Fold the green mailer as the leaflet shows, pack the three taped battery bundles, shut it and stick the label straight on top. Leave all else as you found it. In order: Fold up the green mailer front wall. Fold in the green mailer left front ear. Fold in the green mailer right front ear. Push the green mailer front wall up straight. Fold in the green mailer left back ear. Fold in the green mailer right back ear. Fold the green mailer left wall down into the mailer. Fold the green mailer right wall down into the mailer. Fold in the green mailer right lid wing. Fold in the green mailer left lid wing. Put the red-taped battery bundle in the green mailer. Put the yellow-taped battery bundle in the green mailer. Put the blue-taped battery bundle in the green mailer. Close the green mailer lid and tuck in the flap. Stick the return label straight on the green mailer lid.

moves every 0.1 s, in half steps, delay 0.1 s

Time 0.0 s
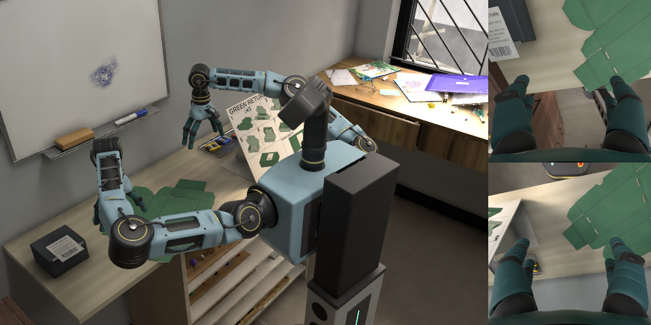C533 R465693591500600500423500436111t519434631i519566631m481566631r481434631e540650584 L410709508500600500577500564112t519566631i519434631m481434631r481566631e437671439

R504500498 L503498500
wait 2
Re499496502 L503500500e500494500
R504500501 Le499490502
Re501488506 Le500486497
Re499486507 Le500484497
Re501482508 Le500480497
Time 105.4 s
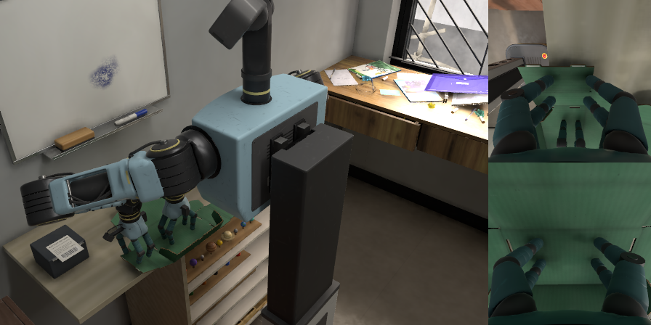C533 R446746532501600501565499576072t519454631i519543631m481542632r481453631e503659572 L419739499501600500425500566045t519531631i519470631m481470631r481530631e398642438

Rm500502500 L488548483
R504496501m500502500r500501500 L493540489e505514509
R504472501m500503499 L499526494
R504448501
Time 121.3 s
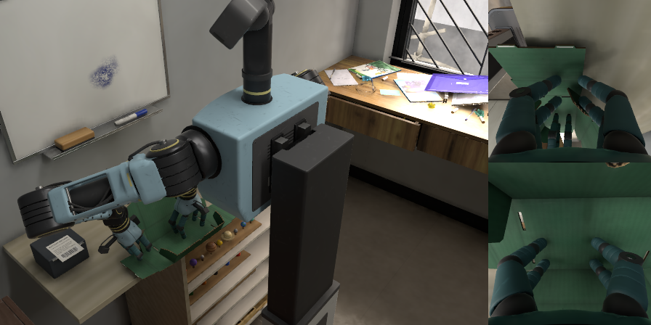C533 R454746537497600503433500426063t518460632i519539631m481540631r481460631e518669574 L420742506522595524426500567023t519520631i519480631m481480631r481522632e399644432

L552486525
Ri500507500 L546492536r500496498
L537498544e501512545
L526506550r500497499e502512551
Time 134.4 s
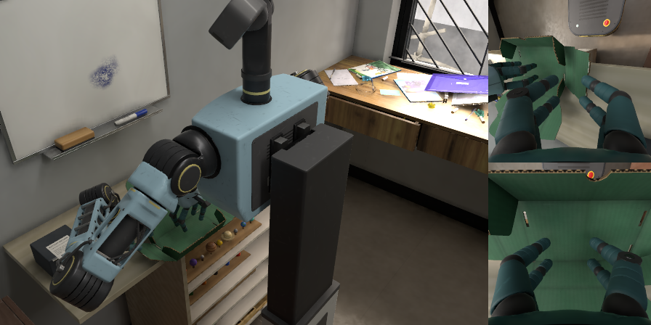C533 R455738537495600503436499423049t519468631i519534631m481534631r481467631e520667577 L424721497531589534440545434037t519527631i519474631m481474631r481526632e422664404

R527446517499456507500t500503499i500496499m500496499r500504499 L562490560471498528500
R526454522498454509500t500511497i500484496m500484496r500515496 L569492573469496531500
R526458522499452510500t500503500i500495500m500495500r500505500 L570496582472498531500
R526464522499452510500m500497501r500503501 L569502583476498529500
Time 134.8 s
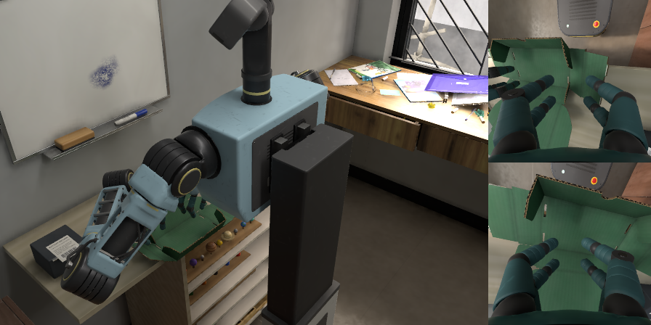C533 R459727540490599501456497410030t519477631i519524630m481524630r481477630e525661584 L432721505519596521436528428044t519530631i519470631m481470631r481531632e422673417

R528470523501452508500t500503500i500495500m500495500r500505500 L567506585480498527500
R529476524501454508500t500512496i500482494m500483494r500517494 L564514582484498526500
R529482527499454507500t500499500i500501500m500501500r500499500 L552532572488500521500
R532488530498454509500t500496501 L538556558490500515500
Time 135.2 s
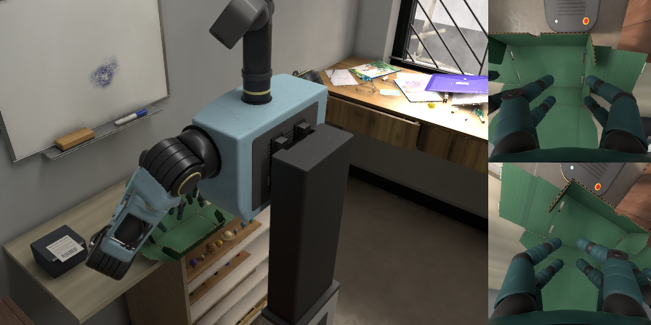C533 R463722543485599498482495402015t519484630i519515630m481515629r481485629e532655589 L442722518503600508435508425044t519530631i519470631m481470631r481531632e426680440

R533496533498452509500 L516578540
R534500534499452510500i500506502m500505502r500494502 L502592523499500504500
R534504534501452508500m500502501 L491594511
R534506534501454508500 L488590505
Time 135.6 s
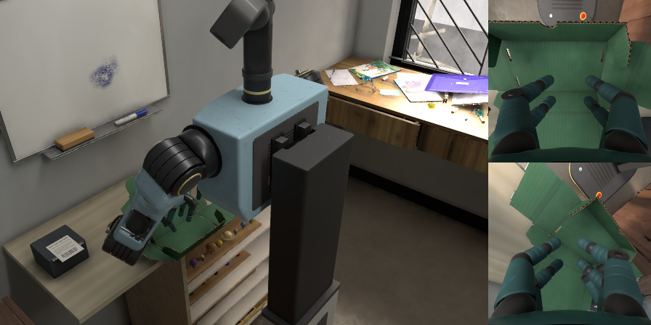C533 R468721549481598492509494401022t519480631i519519631m481519630r481481630e542650592 L447733527496600503435499424044t519530631i519470631m481470631r481531632e431682451

R534506534501454508500e550466508 L492574501
R535506537499454510500 L496558499
R535506537499452510500 L497536497
R535508537499452510500
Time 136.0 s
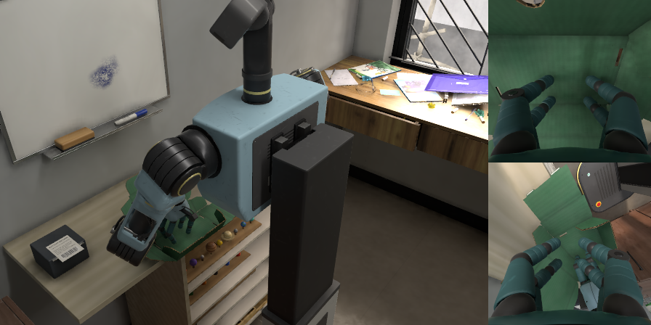C533 R473722555478597487536495407024t519480631i519520631m481520631r481480631e551645593 L445746528496600503434499425044t519530631i519470631m481470631r481531632e433683451

R533510538501452508500 L498514496
R531514541501454508500 Li500499501
R527528546501454508500
R519546549499456507500
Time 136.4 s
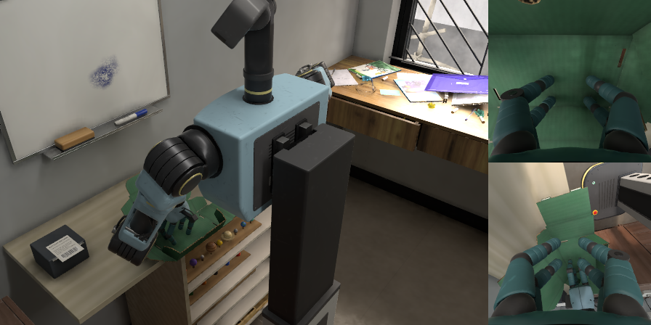C533 R479723561478596481560498420024t519480631i519520631m481520631r481480631e558641593 L445746528496600503434500425044t519531631i519470630m481470631r481531632e433683452

R500574550501468506500 Lt500499501
R483590548500482503500
R480574533500492503500 Li500498502
R487542518
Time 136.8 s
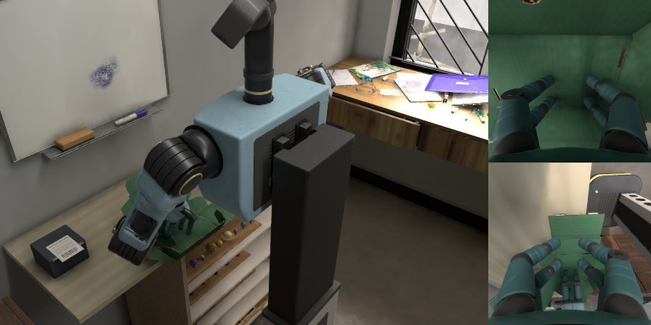C533 R480734569479595475574499433024t519480631i519520631m481520631r481480631e557644592 L445746528496600503434500425044t519531631i519470631m481470631r481531632e433683452

hold
L499514494502500501500t500498500
Li500497501
hold
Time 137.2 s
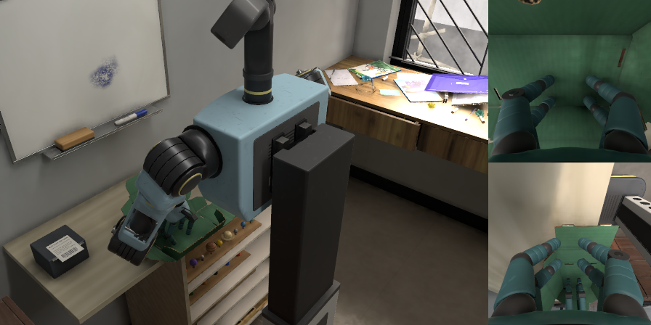C533 R479739572478594475575500434024t519480631i519520631m481520631r481480631e555646592 L445746528497600503434500425044t519531631i519471631m481470631r481531632e433683452

hold
Li500497501
R498498499
Li500497501
hold
R500498497
hold
Li500496501
hold
R492510509 Lt499498500
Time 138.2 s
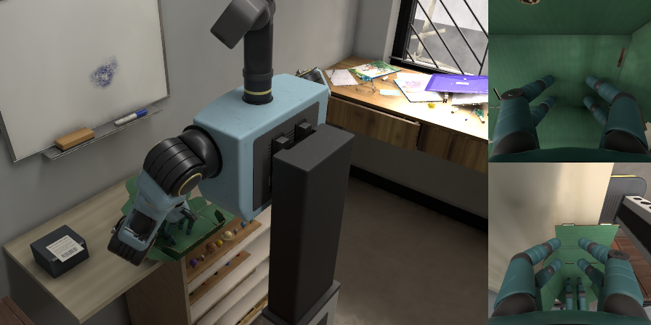C533 R479739571478594475575500434024t519480631i519520631m481520631r481480631e555646592 L445746528497600503434500425044t519531631i519470631m481470631r481531632e433683452

R478526526
R458534541
R440526547
R433512527e435516500 Lt500498501
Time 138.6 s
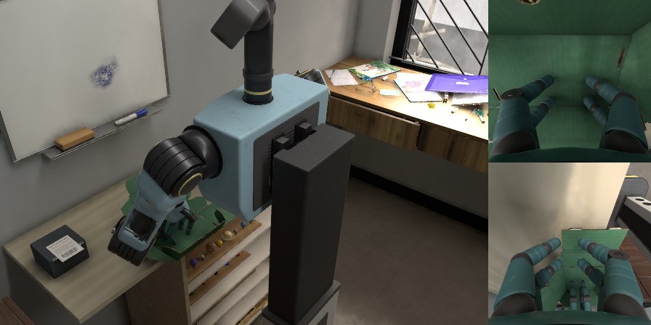C533 R476742575478594475575500434024t519480631i519520631m481520631r481480631e551648592 L445746528496600503434500425044t518530631i519470631m481470631r481531632e433683452

R432502490
R454500462
R490502450
R520498449
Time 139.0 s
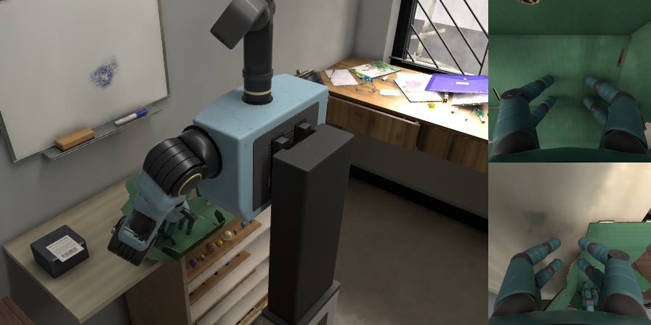C533 R465744576479594475575500434024t519480631i519520631m481520631r481480631e542651592 L445746528496600502434499425044t519530631i519470631m481470631r481531632e433683452

R537492453
R534484453 Lt499499500
R522476448r500501500
R506476443 Li500496502
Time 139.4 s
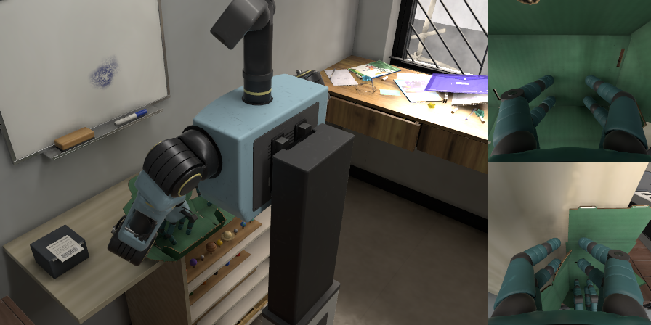C533 R469743568478595476575501434024t519480631i519520631m481520631r481478631e545650592 L445746528496600502434499425044t519530631i519470631m481470631r481531632e433683452

R490478440
R474486444r500502499 L498514496t500499500
R461494450r500502499
R452504460r500503499
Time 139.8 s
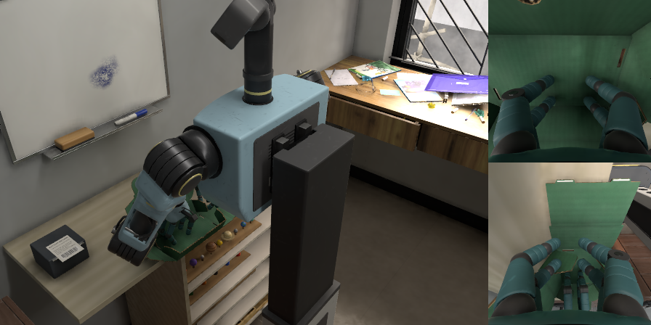C533 R469739559478595476575500434024t519480631i519520631m481520631r481479631e545650592 L445746528497600503434500425044t518530631i519470631m481470631r481531632e433683452

R446514471r500502500
R452516483
Li500495501
R499504494r500499501
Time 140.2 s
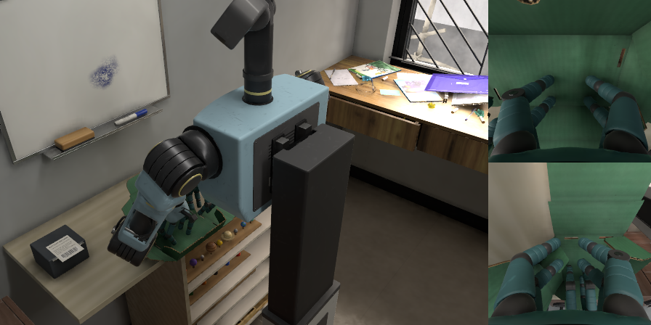C533 R461741554479594475575500434024t519480631i519520631m481520631r481482630e537654590 L445746528497600503434500425044t519530631i519470631m481470631r481531632e433683452

R535496493r500498501
R555484494
R557466498r500498500e550470515
R545448506r500498500
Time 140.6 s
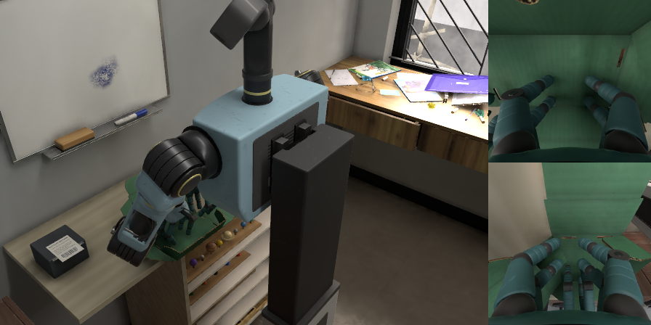C533 R464740553478594476575500434024t519480631i519520631m481520631r481481631e539654590 L445746528497600503434500425044t519530631i519470631m481470631r481531632e433683452

R532434511
R519440511
R509460508
hold
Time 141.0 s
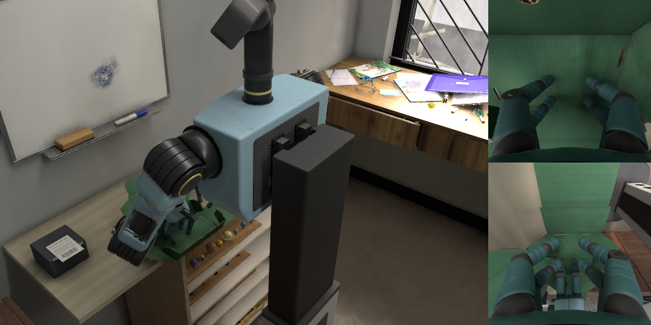C533 R470731554478594476575501434024t519480631i519520631m481520631r481480631e547647593 L445746528497600503434500425044t519530631i519470631m481470631r481531632e433683452

hold
hold
hold
hold
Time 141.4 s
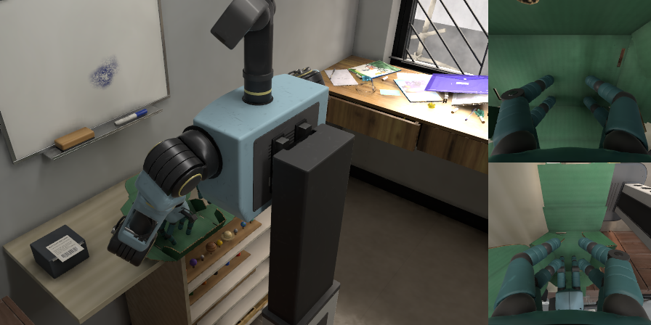C533 R470729555478594475575500434024t519480631i519520631m481520631r481480631e548646593 L445746528497600503434500425044t519530631i519470631m481470631r481531632e433683452

R510496506496498502500t500488500i500512500m500512500r500488500 Lt500500501
R518494515491494505500t500476500i500524500m500524500r500476500
R525492521488492508500t500466500i500535500m500535500r500466500
R526492525485492511500t500463500i500539499m500539499r500461499
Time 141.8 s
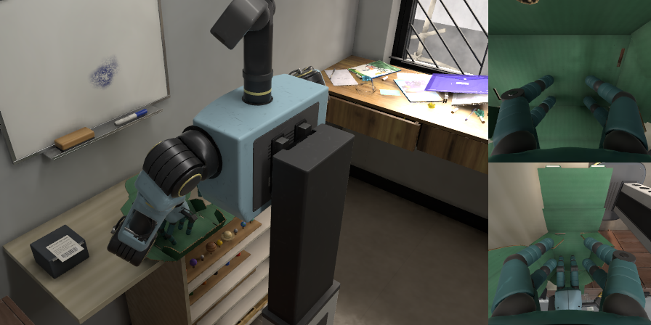C533 R472728556477593472576499435052t519465631i519533632m481533632r481467632e549646593 L445746528497600503434500425044t519530631i519470631m481470631r481531632e433683452

R526494522485492511500t500461491i500541490m500541491r500459490
R525498523485492511500t500468487i500535487m500535487r500465487
R522504521485492511500
R520508519485492511500 Li500495501
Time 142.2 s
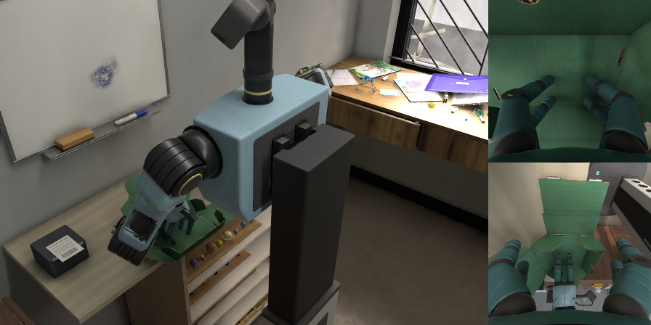C533 R476727559473589464579499439111t518421623i519577624m481577624r481423624e557643593 L445746528497600503434500425044t519530631i519470631m481470631r481531632e433683452

R520514517485492508500 Lt500501500
R520518517485492508500i500502498
R518524515485492508500
R517528514485494511500
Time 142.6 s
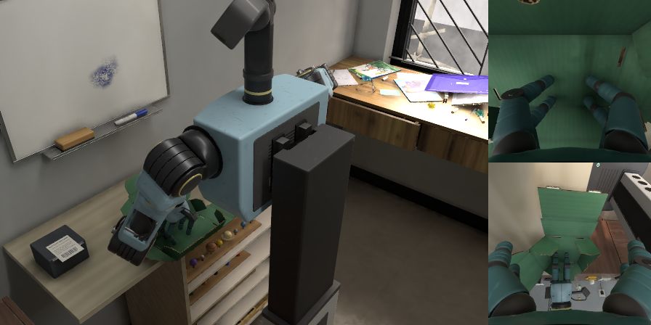C533 R480730562470584455582499443111t518416620i519585620m481585620r481415620e560643592 L445746528497600503434500425044t519530631i519470631m481470631r481531632e433683452

R513530513485494511500
R511532512485494511500
R507536514487492510500
R501538514488492511500
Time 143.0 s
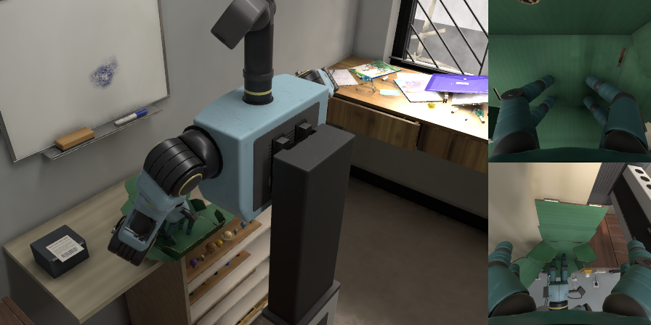C533 R482735565467578447584499447111t518416620i519584620m481585619r481415620e561646591 L445746528497600503434500425044t519531631i519470631m481470631r481531632e433683452

R493540512491494508500
R483538512 Li500494502
R475534508
R471530507499500502500 Lt499500501
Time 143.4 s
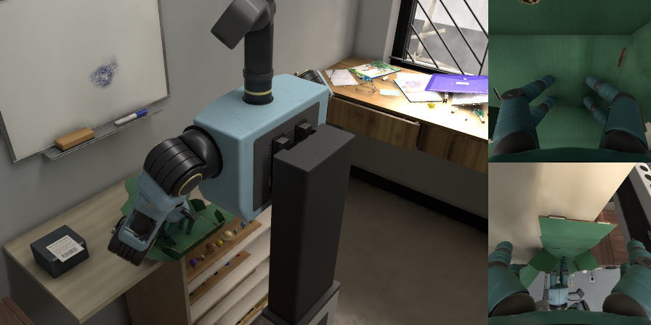C533 R480741567466573441586500450111t518416620i519584620m481585619r481415620e557651590 L445746528497600503434500425044t519531631i519470631m481470631r481531632e433683452

R478520505
hold
hold
Li500494501
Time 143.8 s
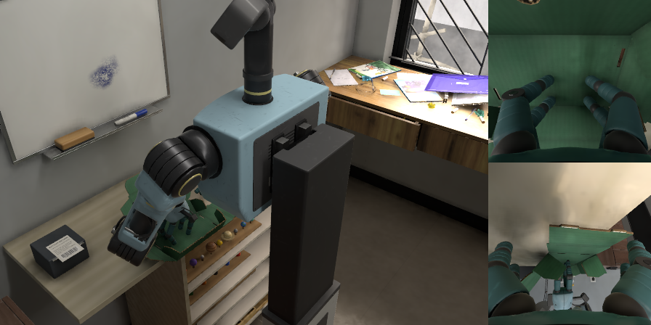C533 R477744568466573441586500450111t518416620i519584620m481585619r481415620e553655589 L445746528497600503434500425044t518530631i519470631m481470631r481531632e433683452

hold
R498500496
R489502485 Lt500501500i500493501
R479504475
R471506466
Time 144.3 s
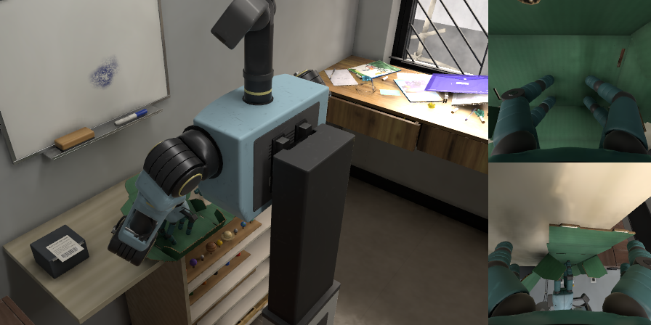C533 R476744567465573441586500450111t518416620i519584620m481585619r481415620e553655589 L445746528497600503434500425044t518530631i519470631m481470631r481531632e433683452

R468504460e473506501
R466502459
R471500457
R488500459
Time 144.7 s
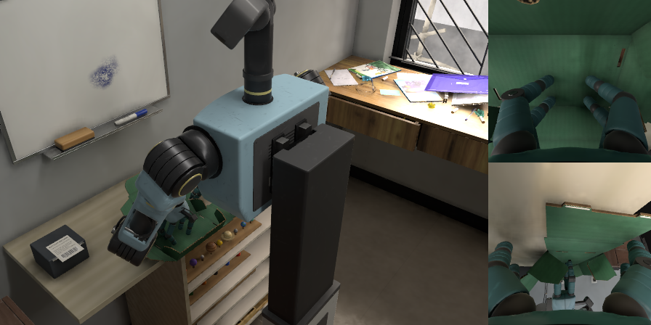C533 R471745561465573441586500449111t518416620i519584620m481585619r481415620e549656589 L445746528497600503434500425044t519530631i519470631m481470631r481531632e433683452

R508500460
R518498460500508500500r500499499
R519498459500516500500
R511500459501526498500
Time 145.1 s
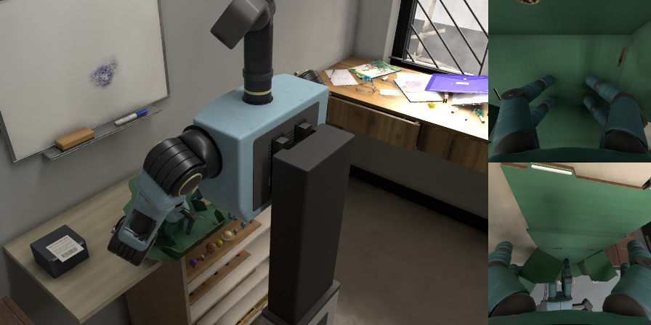C533 R472745554464573442585500447111t518416620i519584620m481585619r481414619e549656589 L445746528497600503434500425044t519530631i519470631m481470631r481531632e433683452

R500500466500532500500
R495500475500526500500
Li500492501
hold
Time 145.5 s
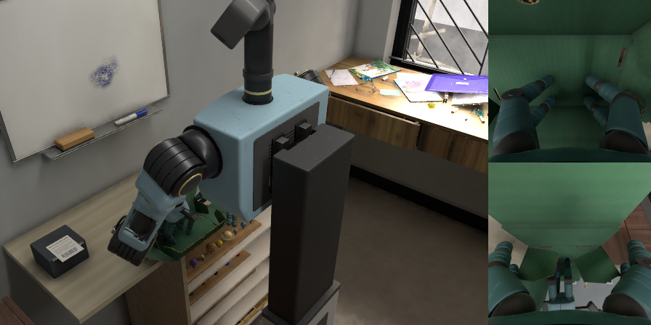C533 R472745550455573449575500434111t518416620i519584620m481585619r481414619e553655589 L445746528497600503434500425044t519530631i519470631m481470631r481531632e433683452

hold
hold
R498498499499498502500t500506504i500494504
R497496500496498505500t500512508i500488508
R496494502494500508500t500512508i500488508
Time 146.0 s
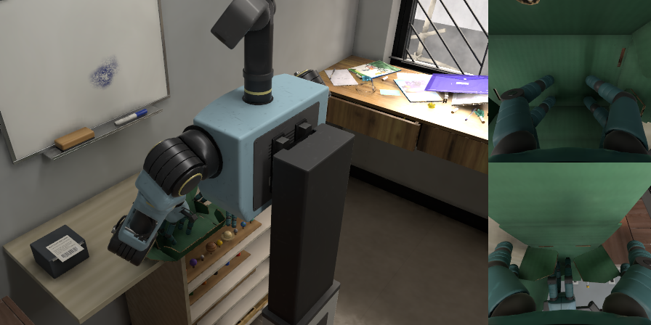C533 R472745549455573449575500434111t518417620i519584620m481585619r481414619e553655589 L445746528497600503434500425044t519530631i519470631m481470631r481531632e433683452

R495492503492500506500t500513508i500489507 Li500492502
R493492505492500506500t500513505i500487506
R495492503492500506500t500513503i500487504
R495494503492500506500t500510501i500488503
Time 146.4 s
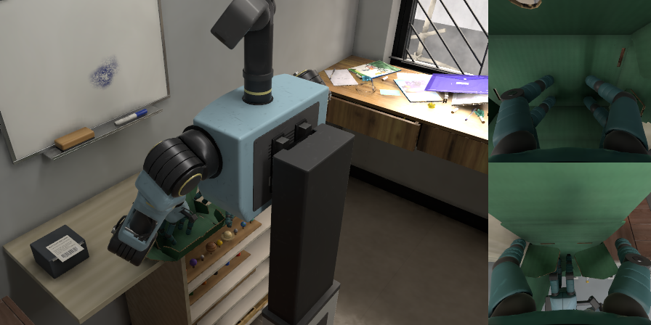C533 R471744550452569446575500434111t518432630i519571629m481585619r481415619e555656588 L445746528497600503434500425044t519530631i519470631m481470631r481531632e433683452

R495492503494500508500i500493501
R497494503495500506500t500502501i500496502m500496503r500504503 Lt499501501
Rt500508502i500486503m500487507r500513507
Rt500516503i500475504m500477511r500522510
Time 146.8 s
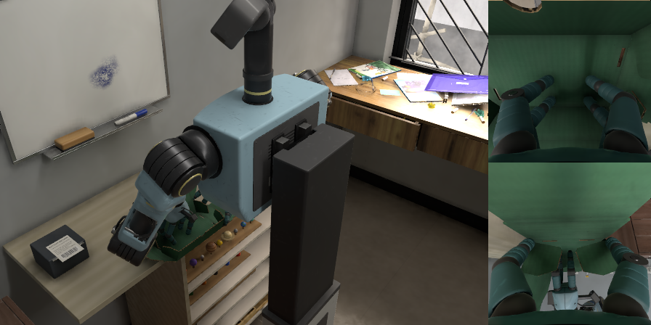C533 R470743550450565443575499434101t518442631i519560631m481585619r481416620e556658586 L445746528497600503434500425044t519530631i519470631m481470631r481531632e433683452

Rt500518502i500472502m500475511r500524510
Rt500514501i500477500m500473510r500526509
Rt500512498i500482497m500476507r500524507
R497502495t500483497i500525495m500489503r500512503 Li500491502
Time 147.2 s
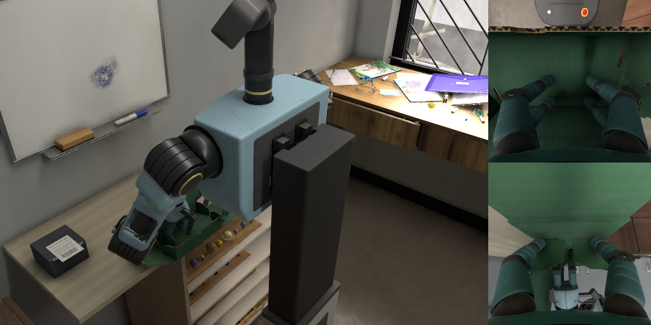C533 R471742551449564443575500433059t518459634i519535635m481568628r481431628e556658586 L445746528496600503434500425044t518531631i519470631m481470631r481531632e433683452

Ri500529497m500489503r500512503
Ri500528498m500488503r500512503
Rm500487503r500513503 Li500490501
Rt500488499i500514498m500496504r500503504 L504494493t500513500i500477500m500488500r500511500
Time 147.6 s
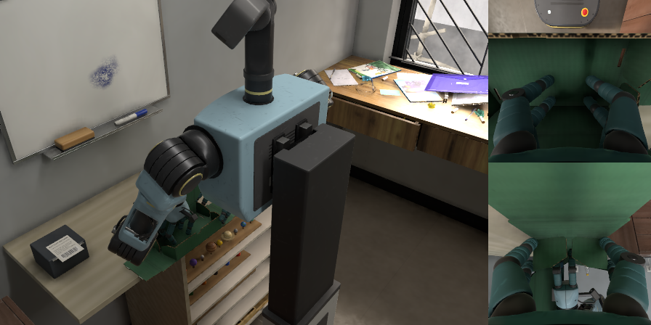C533 R471742551449564443575500433093t518444631i519554632m481566629r481435629e556658586 L445746528497600503434500425044t518531631i519470631m481470631r481531632e433683452

Rt500483495i500517494m500504500r500496500 L507454488t500528499i500462497m500477500r500523500
Ri500515495m500505500r500494500 L508414478503500500500t500531497i500461494
Rm500505498r500494498 L503386466504500498500t500514498i500485497r500515499
Rm500504498r500495498 L488394446505500494500t500501500i500504500
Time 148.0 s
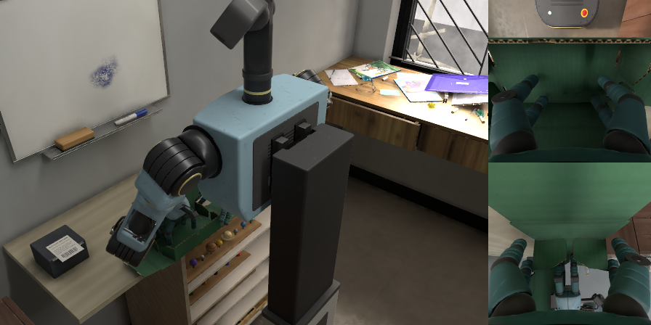C533 R470743551449564442575500434111t518429628i519570628m481569629r481431629e556658586 L446740527496600503434500425096t518553631i519441631m481453632r481547632e432683450

Rm500503498r500497498 L466418422507500488500t500495501i500511502
Rm500502499 L447444401510500482500i500509502
Rr500499499 L436458389512500479500
L440472382515494479500
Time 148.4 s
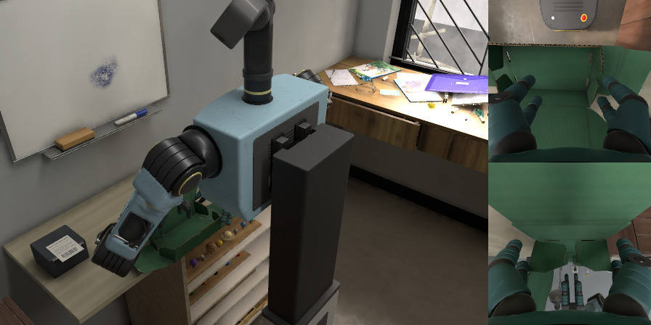C533 R470743551449564442575500434111t518426626i519574627m481574626r481425627e556658586 L442726517502600508435507425094t518554631i519444630m481447631r481553631e426680438

L455488376517484480500
Rr500501500 L472506375518474481500
L486518376520468485500
Rr500502501 L493524380522464487500
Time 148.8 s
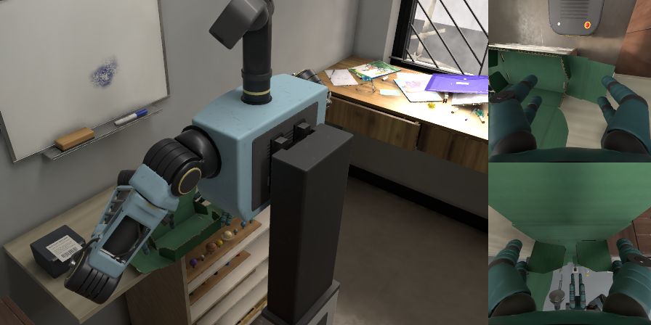C533 R470743551449564443575500434111t518426626i519574627m481575626r481424626e556658586 L434723498512598518442522421092t518554631i519446631m481447631r481553631e423671412

Rm500498501 L498526381522464487500
Rr500502501 L500520403517472488500
Rr500502501 L503512440
Rm500497501 L502504476505492497500
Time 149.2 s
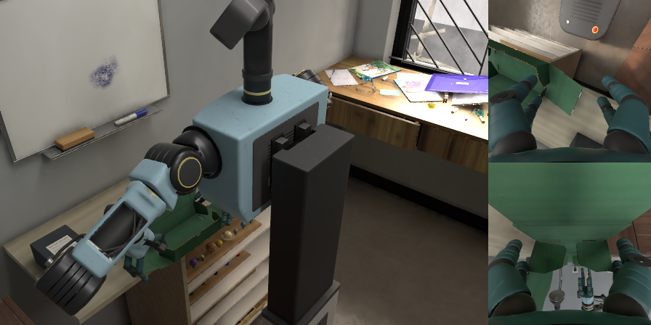C533 R470743551449564443575500434111t518426626i519574627m481575626r481425626e556658586 L433727479514594532461535415092t518554631i519446631m481447631r481553631e422647391

Rr500502501 L502500494
hold
Rr500503501
hold
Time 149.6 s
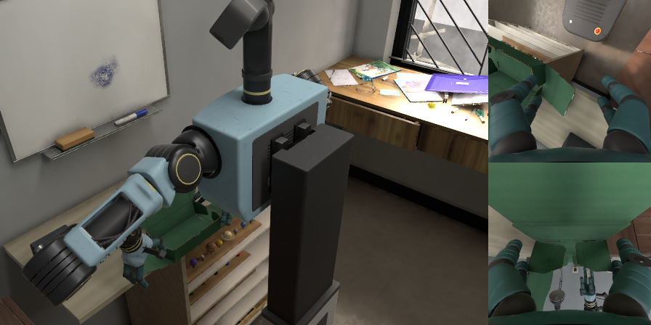C533 R470743551449564443575500434111t518426626i519574627m481574626r481425626e556658586 L433728476514593535464538414092t518554631i519446631m481447631r481553631e421641389

hold
R504500498 L503500497
L501500496
R504500498
hold
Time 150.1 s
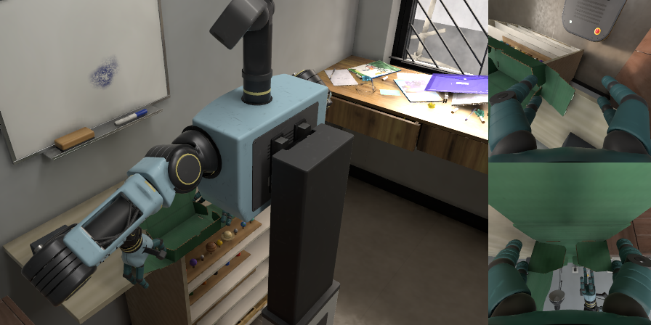C533 R470743551449564443575500434111t518426626i519574627m481574626r481426626e556658586 L433728476514593535464538414092t518554631i519446631m481447631r481553631e421641389

hold
R501502498501500498500r500502502 L504516485507488498500
R500502497503500497500 L511532475517476496500
R498502496505500497500 L513542469521470494500e524488478
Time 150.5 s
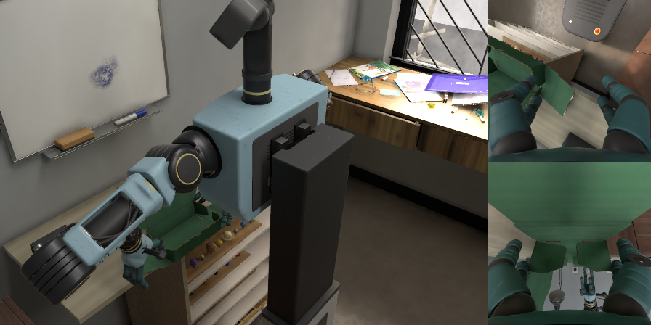C533 R470743551449564443575500434111t518426626i519574627m481574626r481426626e556658586 L433728475514592535465538414092t518554631i519446631m481447631r481553631e421640389

Rm500498501r500502501 L513542466521470494500e547506466
R498502496504500498500 L511542465519468495500e569522458
R499502494503500497500 L511546465521466497500e590534455
R499504494504500495500 L513552469523462498500e611548457
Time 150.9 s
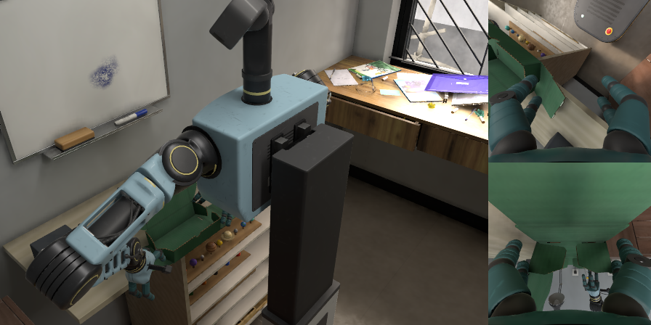C533 R470743550450567444575500434111t518426626i519574627m481574626r481426627e555657587 L435735471510587548482549415092t518554631i519446631m481447631r481553631e426639385

R498504496505498497500m500498501 L515560479524462499500e628564466
R498502496505498497500 L517568486526460501500e632570480
Rr500501500 L518578494526462501500e618576499
R500500497501500498500 L513582503524466502500
